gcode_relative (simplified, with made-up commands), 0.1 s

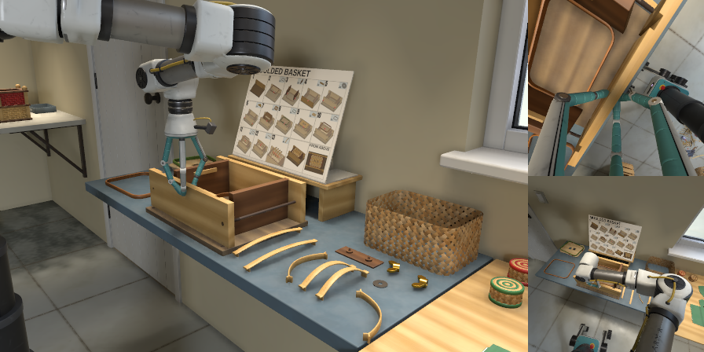R 482 -32 108, 0 1 -100, -99 11 0, 8, tips 0 -21 199, 3 4 199, -4 4 198. Base. Camera -201 -950 483, 70 65 -28, 68 -73 0

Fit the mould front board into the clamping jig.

G91 G1 X2.4 Y-0.2 Z-0.1 A0.0 B0.0 C0.0 S18.3
